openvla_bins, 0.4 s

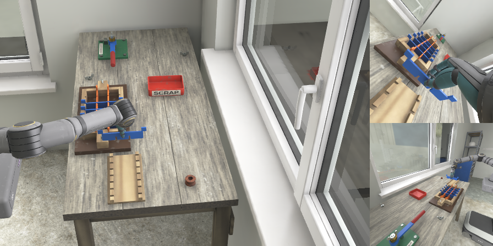R -213 36 1680, -2 74 67, -13 -67 74, 0, tips 12 34 105, 20 47 105, 5 46 106. Base. Camera 1151, 1 -80 -60

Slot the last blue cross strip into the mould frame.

128 128 128 128 128 128 0 128 128 128 128 128 128 128 128 128 127 191 128
